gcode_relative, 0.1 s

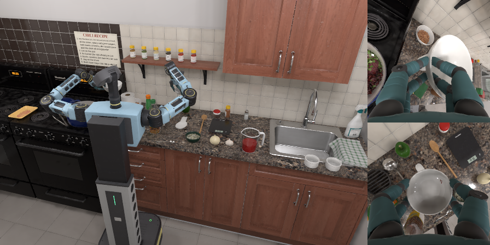R 564 -305 309, 29 -25 -92, -64 -77 1, 69, tips 19 -41 130, 19 45 131, -19 44 131, -19 -41 131. L 534 289 320, 63 -39 -67, 7 -83 55, 0, tips 18 8 130, 19 -4 129, -19 -8 129, -19 6 130. Base. Camera -1332 -629 1161, 85 13 -51, 15 -99 0

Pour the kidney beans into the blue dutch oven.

T1 G91 G1 X0.0 Y0.0 Z0.0 A0.0 B0.0 C0.0 S54.3
M100 (base) 0.8 -21.1 -1.7
